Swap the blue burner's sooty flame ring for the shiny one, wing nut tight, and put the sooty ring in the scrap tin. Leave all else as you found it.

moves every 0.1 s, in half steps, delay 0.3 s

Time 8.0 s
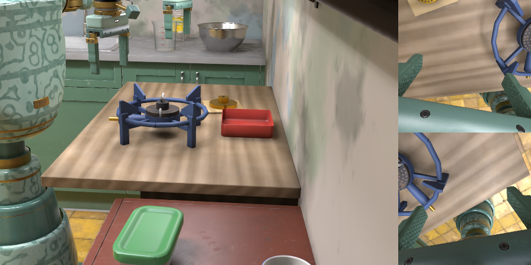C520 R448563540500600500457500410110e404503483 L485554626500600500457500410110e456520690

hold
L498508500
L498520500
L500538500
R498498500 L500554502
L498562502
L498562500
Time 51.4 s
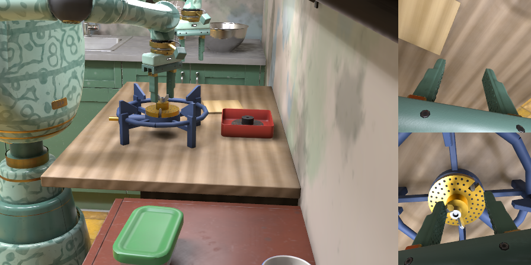C520 R478590569499600500436500423052e432520516 L496576643501600500405500470052e456525704

R454500513498484500500
R463500531498486500500
R477500541500486502500
R501498540500484500500
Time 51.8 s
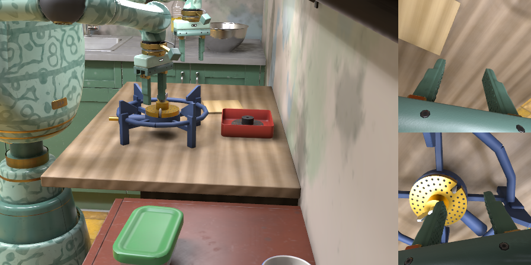C520 R470590565500600500446500416052e430519508 L496576642500600500405500470052e456525704

R525500533500484500500
R540500515500484500500
R548500497502486500493
R536506499502490500500
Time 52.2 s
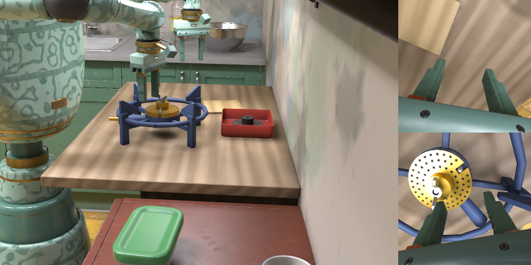C520 R470590573500600500456500410052e431519515 L496576642501600500405500470052e456525704

R520516515
R505516522
hold
hold
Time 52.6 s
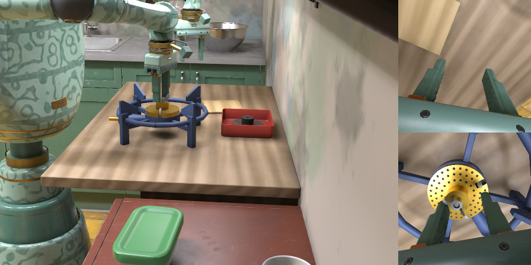C520 R477591573499600500463500407045e432520518 L496576643501600500405500470052e456525704

hold
hold
hold
hold
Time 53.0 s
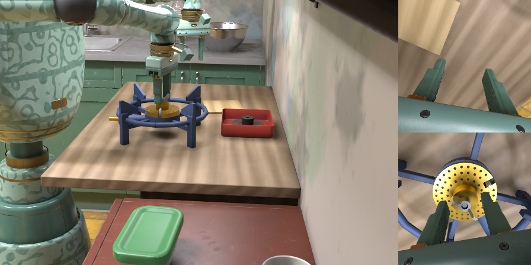C520 R477593576499600500462500407045e433522521 L496576643501600500405500470052e456525704

hold
R498500500500500500460
R498500500500500500460
R500500500500500500470
hold
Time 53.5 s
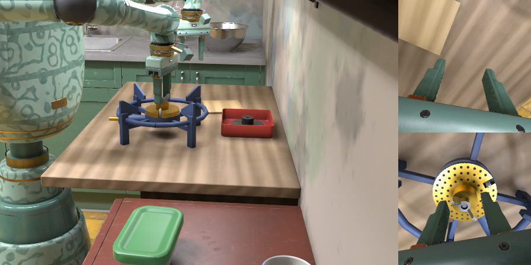C520 R477593576499600500462500407044e433522521 L496576643501600500405500470052e456525704

R500498500500510500500
R500498500500540500500
R500498500500570500500
R500498500498582500500
